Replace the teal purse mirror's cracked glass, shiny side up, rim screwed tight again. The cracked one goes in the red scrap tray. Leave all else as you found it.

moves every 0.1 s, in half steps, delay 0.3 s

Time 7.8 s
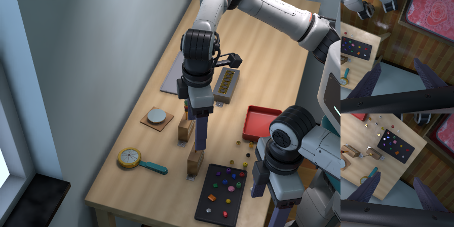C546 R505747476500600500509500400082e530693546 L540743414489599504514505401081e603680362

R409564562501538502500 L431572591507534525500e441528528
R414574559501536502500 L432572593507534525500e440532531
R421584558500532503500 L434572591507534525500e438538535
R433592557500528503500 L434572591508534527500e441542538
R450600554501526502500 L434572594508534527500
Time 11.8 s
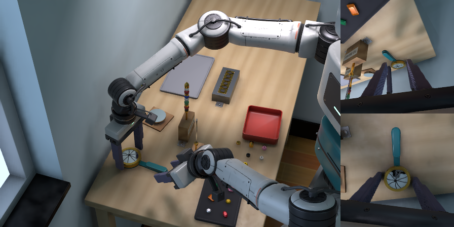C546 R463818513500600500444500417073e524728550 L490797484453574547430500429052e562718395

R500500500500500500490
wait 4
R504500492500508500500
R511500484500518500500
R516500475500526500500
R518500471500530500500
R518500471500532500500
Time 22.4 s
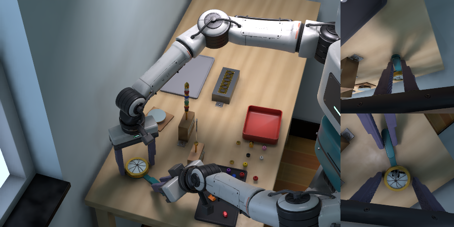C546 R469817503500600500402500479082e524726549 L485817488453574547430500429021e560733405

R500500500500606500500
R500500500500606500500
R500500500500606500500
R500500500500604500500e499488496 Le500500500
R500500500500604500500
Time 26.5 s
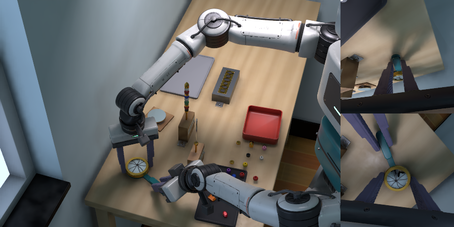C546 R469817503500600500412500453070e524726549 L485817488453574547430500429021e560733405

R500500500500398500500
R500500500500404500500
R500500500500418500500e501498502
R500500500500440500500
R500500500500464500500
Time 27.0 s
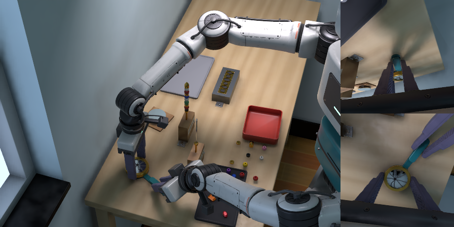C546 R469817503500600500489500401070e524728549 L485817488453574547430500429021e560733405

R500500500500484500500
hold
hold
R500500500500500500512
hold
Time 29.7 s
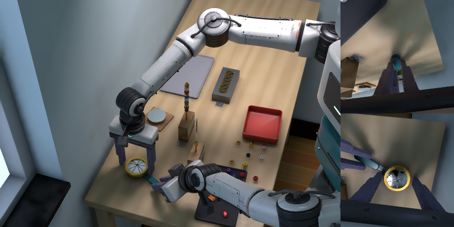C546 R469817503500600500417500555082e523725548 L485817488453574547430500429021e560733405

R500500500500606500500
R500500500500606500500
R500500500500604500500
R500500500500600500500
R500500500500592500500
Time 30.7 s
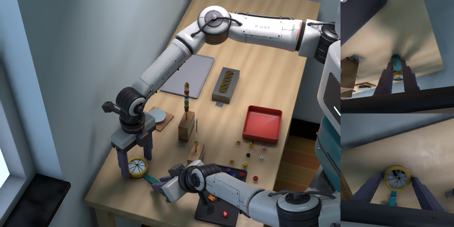C546 R469817503500600500573500568082e523722547 L485817488453574547430500429021e560733405

R500500500500498500460
R500500500500498500460
R500500500500500500460
hold
R500500500500500500490
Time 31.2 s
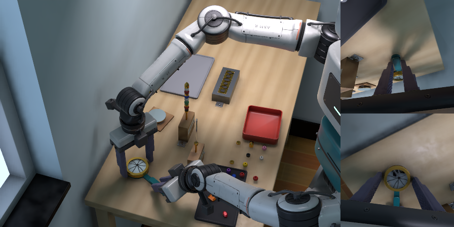C546 R469817503500600500578500563082e523722547 L485817488453574547430500429021e560733405

R500500500500500500490
R500500500500496500490
R500500500500474500500
R500500500500448500500e499500498
R500500500500422500500
R500500500500404500500
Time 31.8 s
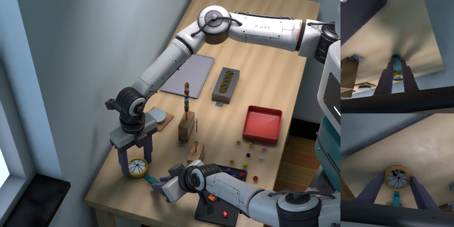C546 R469817503500600500577500564070e523722547 L485817488453574547430500429021e560733405

R500500500500398500500
R500500500500396500500
R501500502500394500500
R501500502500394500500
R500500500500394500500e500500500 Le498500501
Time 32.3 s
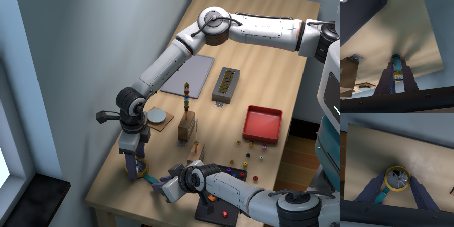C546 R468817503500600500504500600070e523723548 L485817488453574547430500429021e560733405

R500500500500394500500
R500500500500394500500
R500500500500394500500
R500500500500394500500
R500500500500396500500
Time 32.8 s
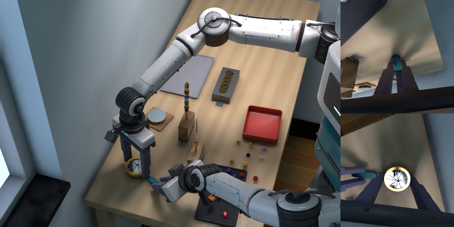C546 R469817503500600500418500557070e523725548 L485817488453574547430500429021e560733405

R500500500500396500500
R500500500500394500500
R500500500500394500500e501498502
R500500500500394500500
R500500500500394500500
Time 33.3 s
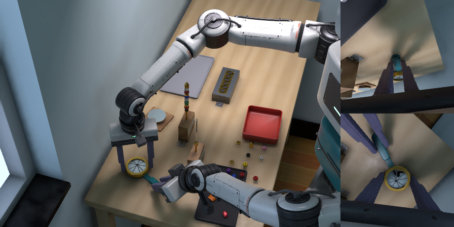C546 R469817503500600500407500462070e524727549 L485817488453574547430500429021e560733405

R500500500500396500500
R500498500500400500500
R500498500500408500500
R500500500500430500500
R500500500500452500500
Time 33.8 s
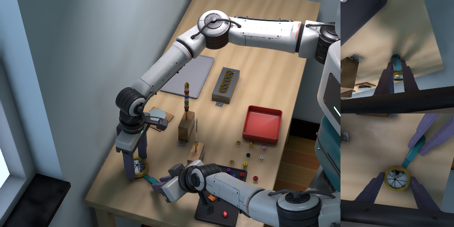C546 R469817503500600500481500402070e524727549 L485817488453574547430500429021e560733405

R500500500500474500500
hold
hold
R500494500
R500486500
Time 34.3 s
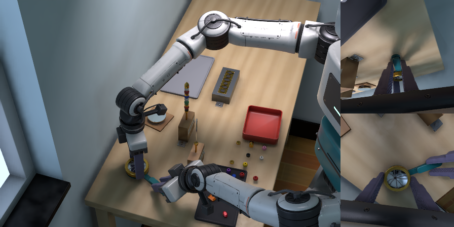C546 R469817503500600500529500404070e524728550 L485817488453574547430500429021e560733405

R500478500
R500474500
R500478500
R500486500e500488503
R500492500e503490500
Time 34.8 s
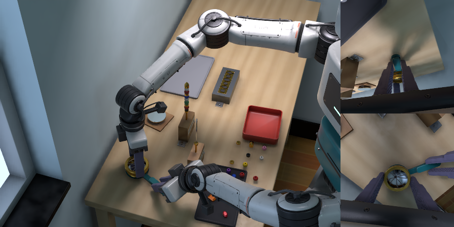C546 R469814503500600500529500404070e524726550 L485817488453574547430500429021e560733405

Re500496500
hold
hold
hold
hold
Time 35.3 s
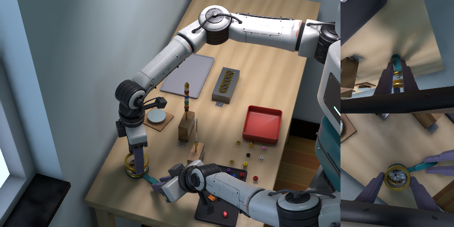C546 R469811503500600500529500404070e524724551 L485817488453574547430500429021e560733405

R500500510500502500500
R503500523500504500500
R504500545500506500500
R506500564500510500500
R507502578500512500500
R508506582500512500500
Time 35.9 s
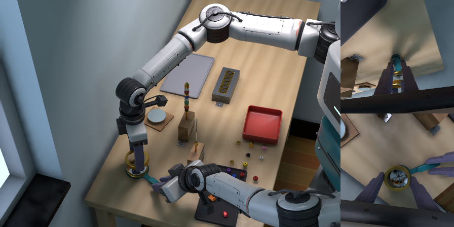C546 R469811508500600500526500404070e525724555 L485817488453574547430500429021e560733405

R507516571499510498500
R506526554499508498500
R505530529
R501528512503500500500
R500522503
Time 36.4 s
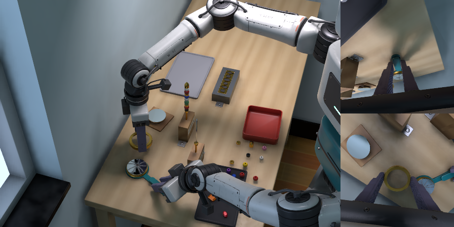C546 R471814528500600499516499401070e531725568 L485817488453574547430500429021e560733405

R500514500
hold
hold
R500500500498500501510
R500500500498500501507
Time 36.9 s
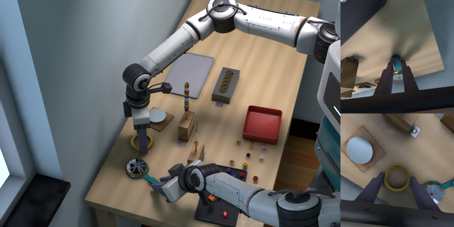C546 R471819529500600500516500401070e531727567 L485817488453574547430500429021e560733405

hold
hold
hold
hold
hold
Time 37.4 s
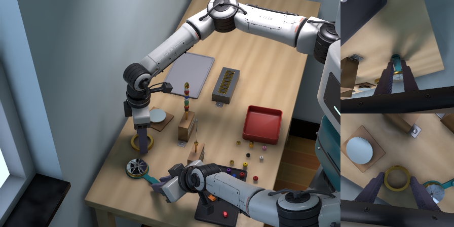C546 R471819529500600500516500401077e531727568 L485817488453574547430500429021e560733405

R500492500
R499480498
R497462487e496478495 Le500498500
R498454471500498500500
R496464445502492499500
R493480425500488500500
R493494422500488500500
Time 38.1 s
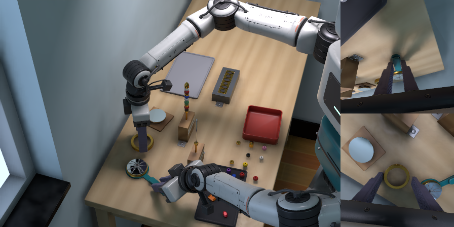C546 R471813527499600500517500401077e531724567 L485817488453574547430500429021e560732405

R493500432500490500500
R493500445500492500500
R495500458500494500500
R498500471500496500500
R499500483
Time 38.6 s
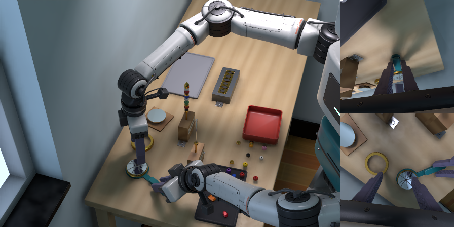C546 R469810509500600500526500403077e525724554 L485817488453574547430500429021e560732405

hold
hold
R500500500
hold
hold
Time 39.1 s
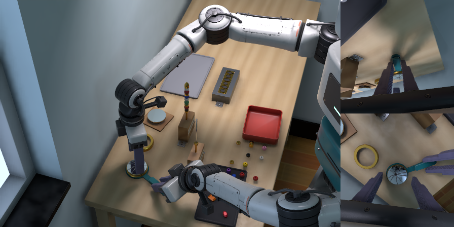C546 R469810503500600500528500404077e524724551 L485817488453574547430500429021e560732405

R500500500500498500486
hold
hold
hold
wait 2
R500506500
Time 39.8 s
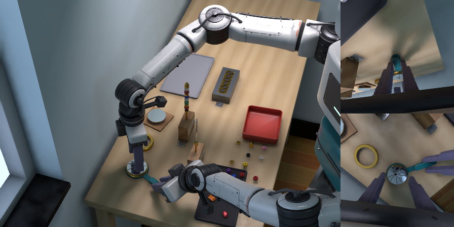C546 R469810503500600500529500404063e524724551 L485817488453574547430500429021e560732405

R500518500
R500528500
R498530501
R497526500
R500520500
R500512500
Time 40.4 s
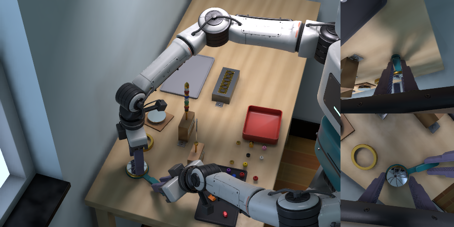C546 R469815503500600500529500404063e524727550 L485817488453574547430500429021e560732405

hold
hold
hold
R500500500500502500460
R500498500500502500460
R500496500500500500460
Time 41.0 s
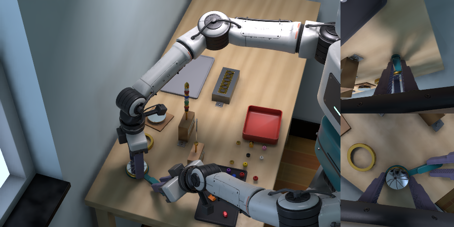C546 R469817503500600500529500404062e524728549 L485817488453574547430500429021e560733405

hold
R500498500500500500490
R500500500500500500490
R500500500500500500490
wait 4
R500490500 L500500500500500500531
R500474500
R500452503
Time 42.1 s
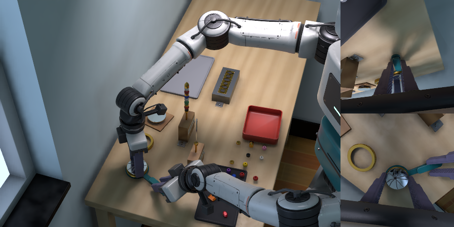C546 R469817503500600500529500404057e524728550 L485817488453574547430500429021e560732405

R503434510e506462518
R509426531500504500500
R515430552500508500500 L502498499
R519456574499510498500 L503488498
R526484589500512497500 L507476492
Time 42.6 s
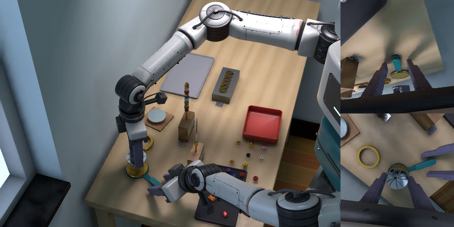C546 R469803506499600500528500404057e525720555 L485818488453574547430500429052e560733405

R526500596502514499500 L517458482
R526502596500514500500 L530442470
R527500593500514500500 L543436457
R525500592502514499500 L552436450
R523502586502514499500 L552440450
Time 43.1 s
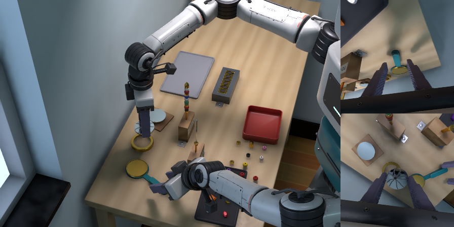C546 R476798530499600500516500401057e536718575 L488809484452574547430500429052e560724398

R520502575500512500500e539498541 L547448453
R516502561500508500500e532500531 L539458462
R513500546502506499500e524502522 L531468471
R510502533502504499500 L521480481
R505500519 L511490489
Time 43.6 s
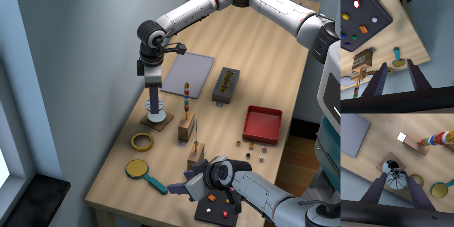C546 R481798552499600499505500400057e547719588 L501793471452574547430500429052e568711381

R502500509500502500500 L506496495
hold
hold
hold
B496500495
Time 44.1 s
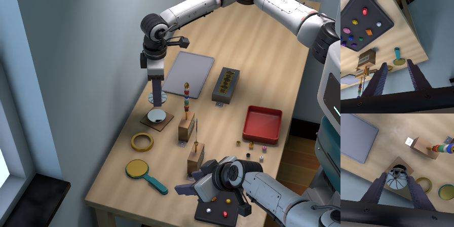C546 R483798557500600500502500400057e550720590 L504790468452574547430500429052e571709377

B484500482
L501498502 B468501466
R506496505 L504496505 B455502452
R506496505 L504496505 B448503444
B448503443
B455502451
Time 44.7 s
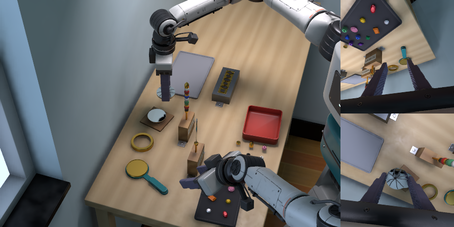C546 R497798569500600500495500400057e572720600 L512790480456574551425501434052e573709387

B468501465
B485500482
R494502495 L495502496
L495504496
hold
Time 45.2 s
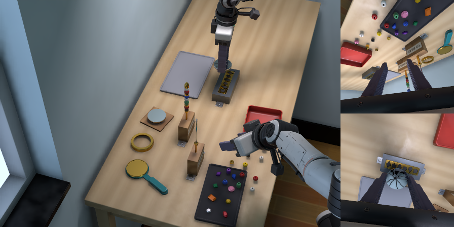C546 R540798597499600500477499403057e613720613 L538790506465574557414500448052e580709402

hold
R501500502
hold
hold
hold
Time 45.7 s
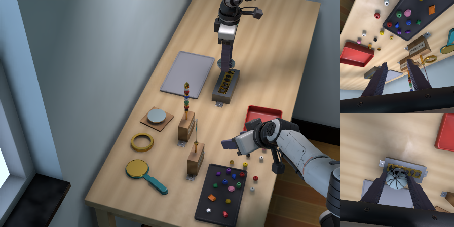C546 R539798596500600500477500403057e611720612 L538790506466574558414500448052e580709401

R506500488
R513500475
R525500453
R533500432
R541498415
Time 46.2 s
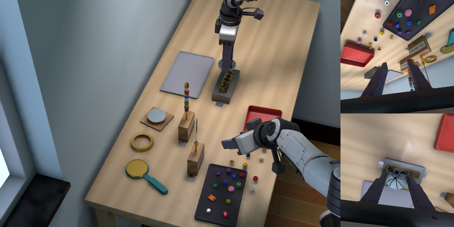C546 R540798594500600500477500403057e612720613 L538790506466574558414500448052e580709401

R545498407
R548500405
R548502405e483490491
R546502406
R545502405
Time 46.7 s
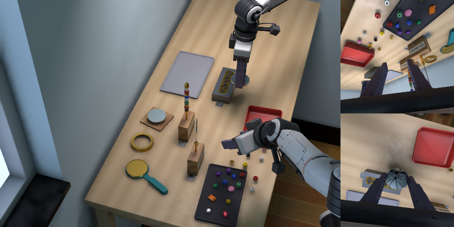C546 R550798574499600501477501403057e614720613 L538790506466574558414500448052e580709401

R542512414
R536526429
R523538452
R513542475
R506534488
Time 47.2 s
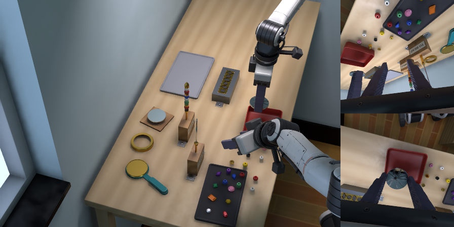C546 R563801548500600501477501403057e604719608 L538790506466574558414500448052e580709401

R502522496
hold
R498502501
hold
hold
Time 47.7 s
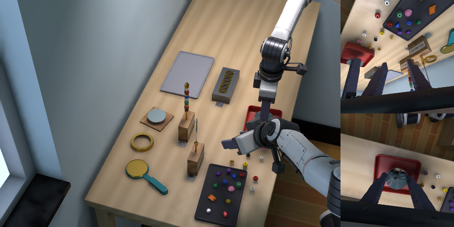C546 R565809544500600500477500403057e601721607 L538790506466574558414500448052e580709401

hold
R501508502
R502518503
R502528503
R502536503e495506496
R504534502
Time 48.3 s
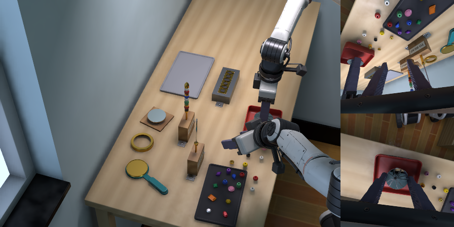C546 R565810544500600500477500403057e601722607 L538790506466574558414500448052e580709401

R500524500
R500516500
R500512500
hold
hold
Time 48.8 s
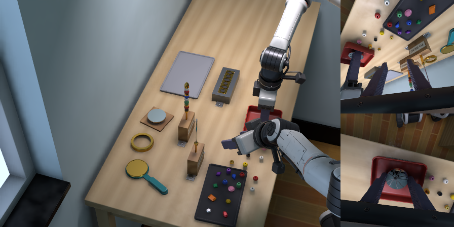C546 R565818545500600500477500403057e600724606 L538790506466574558414500448052e580709401

R500500500
hold
R500500500500500500513
hold
hold
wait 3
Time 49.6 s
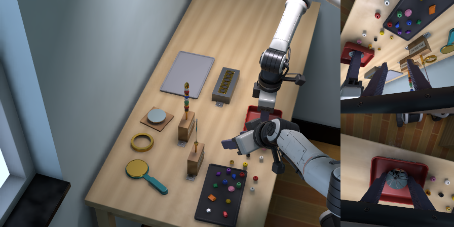C546 R565819545500600500477500403071e600724606 L538790506466574558414500448052e580709401

R500498500
R500488500
R500474500
R498450501
R496428505
R488422524
R475428547
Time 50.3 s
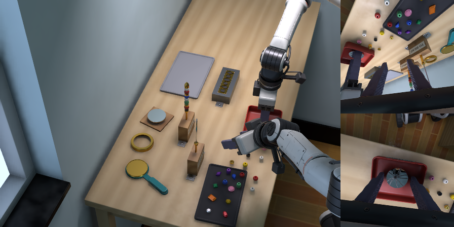C546 R565815545500600500477500403070e601722607 L538790506466574558414500448052e580709401

R463456569
R454484584
R451498591e524500512
R451500593e520498510
R451500591e512502506
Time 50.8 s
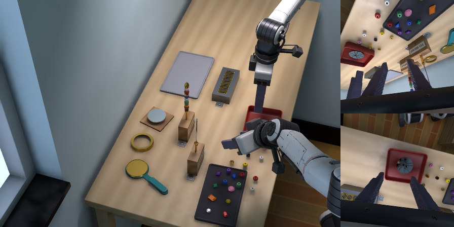C546 R559798557500600500477500403070e610720612 L538790506466574558414500448052e580709401

R453502589e504502502
R455500585
R459500575
R468500560
R475500547501498502500
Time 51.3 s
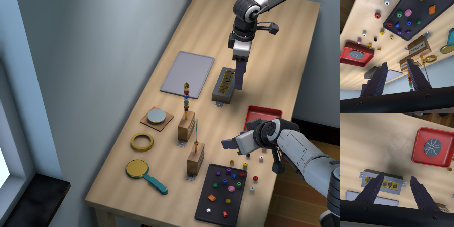C546 R546798581500600499477499403070e613720613 L538790506466574558414500448052e580709401

R482500532
R489500519
R495500506
R498500501
hold
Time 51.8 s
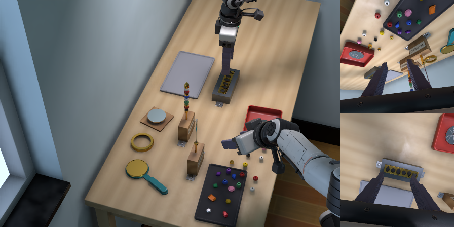C546 R538798595500600499478499402070e611720612 L538790506466574558414500448052e580709401

hold
B504500504
B516500517
B532501533
R492502496 L495504496 B545502547
